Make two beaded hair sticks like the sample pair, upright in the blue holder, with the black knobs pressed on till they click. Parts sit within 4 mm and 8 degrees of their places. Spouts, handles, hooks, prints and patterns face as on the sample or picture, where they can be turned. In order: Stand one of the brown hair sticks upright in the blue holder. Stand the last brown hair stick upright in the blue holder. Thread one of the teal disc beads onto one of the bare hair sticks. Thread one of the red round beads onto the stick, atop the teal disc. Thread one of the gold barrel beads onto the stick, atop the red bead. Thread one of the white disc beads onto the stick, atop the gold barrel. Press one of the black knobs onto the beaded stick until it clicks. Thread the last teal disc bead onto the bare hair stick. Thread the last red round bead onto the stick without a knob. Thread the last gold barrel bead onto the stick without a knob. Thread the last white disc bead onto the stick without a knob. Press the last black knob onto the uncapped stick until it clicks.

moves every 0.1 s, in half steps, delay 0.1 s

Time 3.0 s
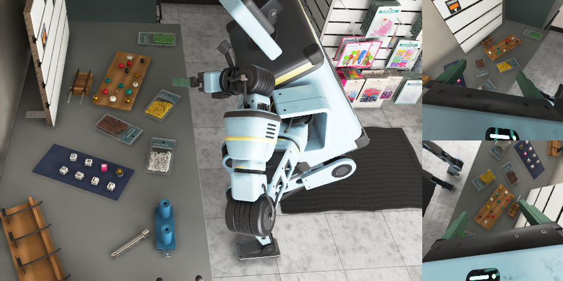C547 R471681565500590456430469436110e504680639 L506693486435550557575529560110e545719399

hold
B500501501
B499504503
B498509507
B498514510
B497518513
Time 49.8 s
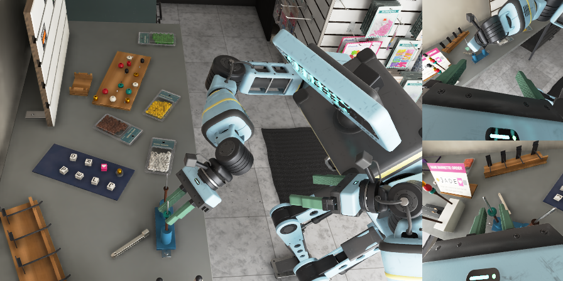C547 R494728401430558458449501586028e530700501 L569693400425550543562529573110e624719322

R509464505500502500500
R513436508500504500500
R513422516500508500500
R506422527500510500500
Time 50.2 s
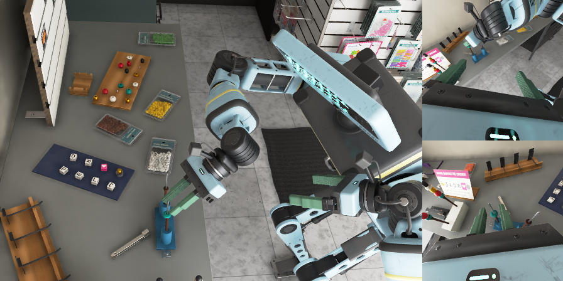C547 R496718403429558460451501587028e531696501 L569693400425550543562529573110e624719322

R493442546500510500500
R478470568500510500500
R466492586500510500500e488490569
R460504595500512500500
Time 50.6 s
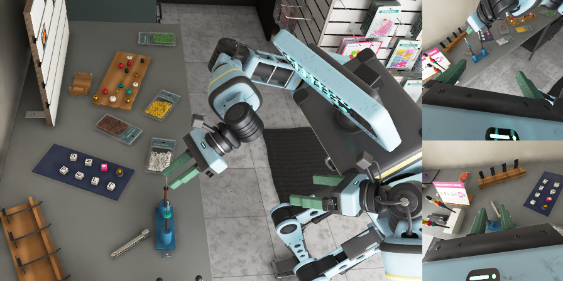C547 R494708415426558465458501591028e532690507 L569693400425550543562529573110e624719322

R458510599500512500500
R458512599502510500500
R458510599502510500500
R458510597500510500500e502512579
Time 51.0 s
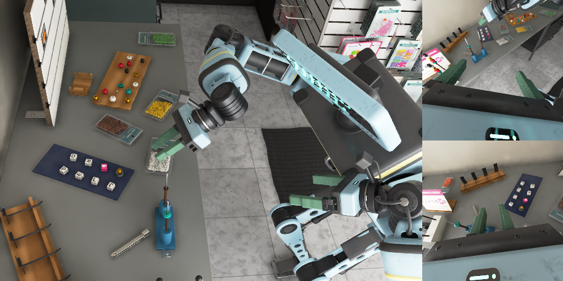C547 R485710437423558472466501594028e529691525 L569693400425550543562529573110e624719322

R458510597500512500500e506512580
R458508599500512500500e510512577 Le496502501
R458510599500510500500e513516573
R456512600500510500500e517516572
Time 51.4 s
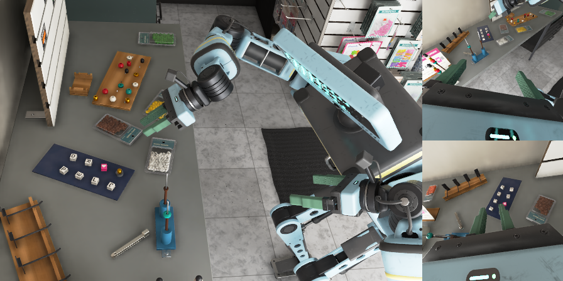C547 R476712459421558478474501597028e530694543 L569693400425550543562529573110e624719323

R458508597500510500500
R460510599500512500500
R460514597500512500500
R458518597500510500500
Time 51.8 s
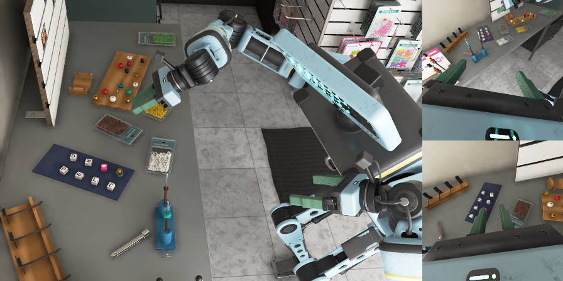C547 R467714481420558485482501598028e535698559 L569693400425550543562529573110e624719323

R460526595500510500500e526518553
R461538593500512500500e526520549
R463542589500512500500e523524545
R461548591500510500500e524524541
